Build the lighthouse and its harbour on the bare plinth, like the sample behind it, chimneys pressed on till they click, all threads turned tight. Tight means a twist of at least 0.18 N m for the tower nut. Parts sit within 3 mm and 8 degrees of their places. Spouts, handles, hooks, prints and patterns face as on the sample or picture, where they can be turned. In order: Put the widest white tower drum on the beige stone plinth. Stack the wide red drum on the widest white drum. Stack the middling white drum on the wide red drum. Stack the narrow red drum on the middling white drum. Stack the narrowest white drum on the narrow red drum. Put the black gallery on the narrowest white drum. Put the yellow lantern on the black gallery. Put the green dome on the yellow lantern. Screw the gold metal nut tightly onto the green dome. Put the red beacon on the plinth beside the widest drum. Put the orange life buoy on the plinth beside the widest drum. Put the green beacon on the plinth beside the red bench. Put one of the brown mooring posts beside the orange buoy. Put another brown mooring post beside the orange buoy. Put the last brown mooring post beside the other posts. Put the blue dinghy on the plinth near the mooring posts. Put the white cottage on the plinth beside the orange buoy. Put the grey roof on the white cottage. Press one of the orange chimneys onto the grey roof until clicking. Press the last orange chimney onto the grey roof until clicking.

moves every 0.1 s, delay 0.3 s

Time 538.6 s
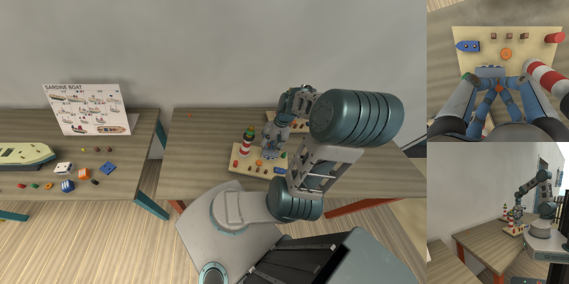C554 R565655359500600500448500585013t500486657i518500657m500518657r486500657e556549300 E465554

R500504501
R500505500i487501493m501488494r511501494
R500505500
R500503500
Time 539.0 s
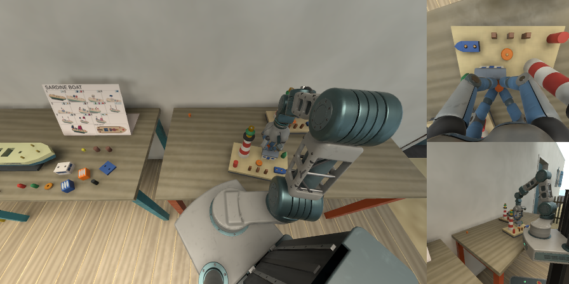C554 R566657359500600500448500585013t500486657i518500657m500518657r486500657e556549301 E465554

R500501500
Ri488501494m501488494r511501495
Ri488501494m501488494r511501495
Ri488501494m501488494r511501495
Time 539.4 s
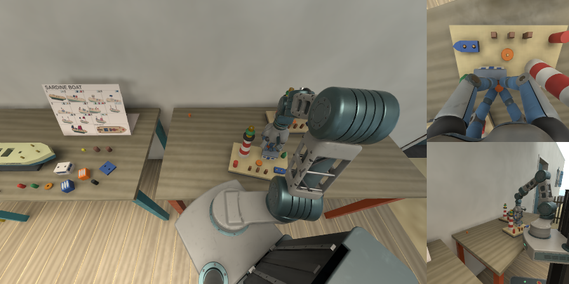C554 R566659359500600500448500585013t500486657i517500657m500518657r486500657e556549302 E465554

Rt500503499i494500497m501494497r506500497
R499500500t500501500i501500500m500501500r500500499
R498496500t500498500i502500500m500502500r498500500
R498489501t500496500i504500500m500504500r496500500
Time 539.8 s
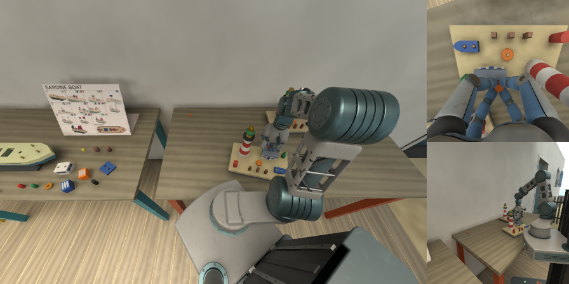C554 R566659359500600500448500585013t500486657i517500657m500518657r486500657e556549302 E465554

R499488501
R500494500t500496500i502500500m500502500r496500500
Rt500497500i499500500m500499500r497500500
R500500500i499500500m500499500r497500500
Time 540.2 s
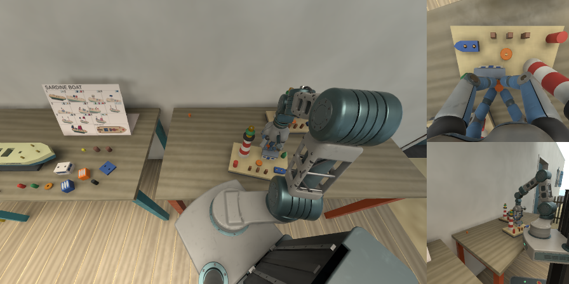C554 R565656359500600500448500585019t500483657i521500657m500521657r483500658e556549301 E465554

hold
Rt500504500i496500500m500496500r505500500
Rr505500500
Rt500504500i496500500m500496500r505500500
Rt500504500i495500500m500496500r505500500
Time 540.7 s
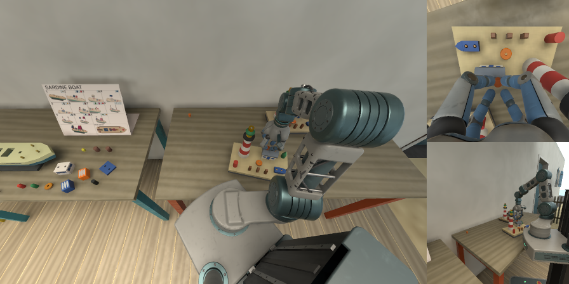C554 R565655359500600500448500585023t500479657i521500657m500521657r479500658e556549300 E465554

Rt500504500m500496500r505500500
Rt500505500i495500500m500496500r505500500
Rt500505500i495500500m500495500r505500500
Rt500505500i495500500m500495500r506500500
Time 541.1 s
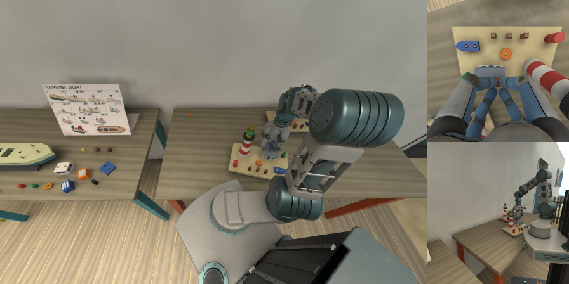C554 R565655359500600500448500585012t500485657i516500657m500516657r485500658e556549300 E465554

Rt500505500i495500500m500495500r506500499
Rt500506500i494500500m500494500r506500499
Rt500506499i494500499m500493499
Rt500507496i492500496m500492496r510500495
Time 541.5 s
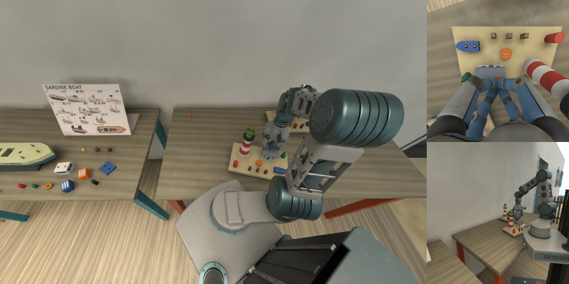C554 R565655359500600500448500585004t500489659i512500659m500512658r489500659e556549300 E465554

Rt500507496i492500496m500493496r509500496
Ri492500496m500492496
Rt500507497i491500496m500491496r509500495
hold
R500501500
R500504500
R500506500
R500507500t500511494i486500492m500486492r515500492
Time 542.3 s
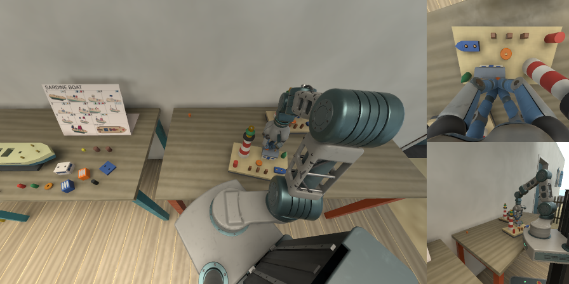C554 R565655359500600500448500585002t500490659i511500659m500511659r489500660e556549300 E465554

R500509500t500520488i472500482m500473482r528500482
R500512500t500528481i461500470m500462471r539500470
R500513501i461500470m500462471r539500469
Rr539500469
